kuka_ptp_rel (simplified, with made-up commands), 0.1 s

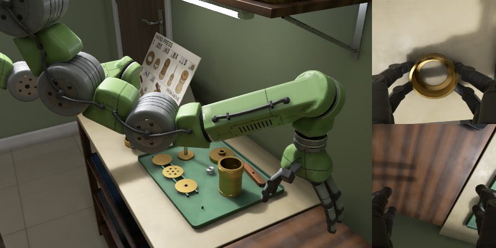R joints 58 20 31 58 126 140 -22, 353 -631 153, 0 0 -100, 0 100 0, 126, tips 18 -74 147, 18 74 147, -18 74 147, -18 -74 147. L joints -21 -2 41 52 144 111 -135, 487 37 18, 0 0 -100, -51 -86 0, 61, tips 19 38 146, 18 -39 147, -18 -39 147, -18 39 146. Torso joints 751. Base. Camera -255 -856 683, 66 58 -47, 65 -76 -3

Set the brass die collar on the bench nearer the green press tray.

L: PTP_REL {A1 0.04, A2 -0.24, A3 0.11, A4 0.15, A5 -0.02, A6 0.04, A7 -0.06}
L: GRIP(45.8)
L: SET_thumb({thumb_x 0.4, thumb_y 7.9, thumb_z 1.6})
L: SET_index({index_x 0.0, index_y -12.2, index_z 3.6})
L: SET_middle({middle_x 0.0, middle_y -12.3, middle_z 3.8})
L: SET_ring({ring_x 0.0, ring_y 11.9, ring_z 3.6})
